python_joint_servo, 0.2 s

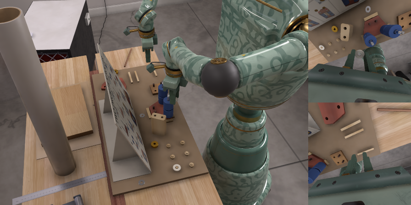R joints 89 69 -114 121 -129 80 -133, 349 -323 112, 0 0 -100, -25 -97 0, 20. L joints 96 13 -110 108 111 -84 78, 356 12 160, 0 0 -100, -66 -75 -1, 27. Torso joints 442. Base. Camera 679 791 959, -21 -68 -70, -94 33 -3
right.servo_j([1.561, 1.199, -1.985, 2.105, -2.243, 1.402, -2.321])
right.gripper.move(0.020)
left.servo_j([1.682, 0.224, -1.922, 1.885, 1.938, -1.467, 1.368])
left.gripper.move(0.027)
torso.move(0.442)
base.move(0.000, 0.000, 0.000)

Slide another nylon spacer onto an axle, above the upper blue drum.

right.servo_j([1.560, 1.200, -1.985, 2.105, -2.242, 1.400, -2.322])
left.servo_j([1.694, 0.060, -1.888, 1.746, 2.012, -1.486, 1.387])
left.gripper.move(0.000)
